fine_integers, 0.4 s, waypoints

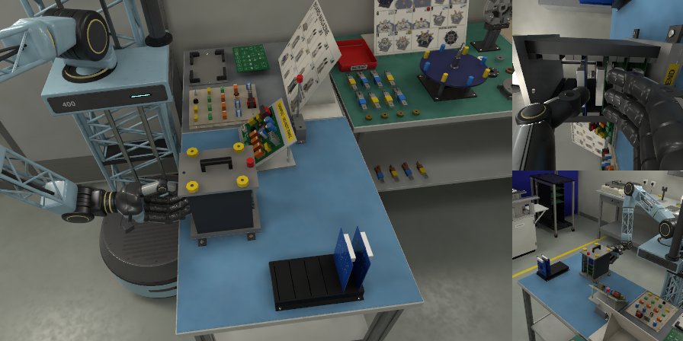R 441 236 110, 3 100 -7, -1 -7 -100, 21, tips 0 -23 176, 30 21 178, 0 21 178, -30 21 178. Base. Camera 1102 378 928, -66 7 -75, 14 99 -4
44108,23628,11023,-16370,284,-190,2081,0,-2346,17587,3034,2143,17828,0,2065,17766,-3034,2084,17756,0,0,0

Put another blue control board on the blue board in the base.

44133,23889,11037,-16364,352,-249,2081,0,-2325,17583,3034,2129,17833,0,2050,17741,-3034,2068,17732,-2,2,0
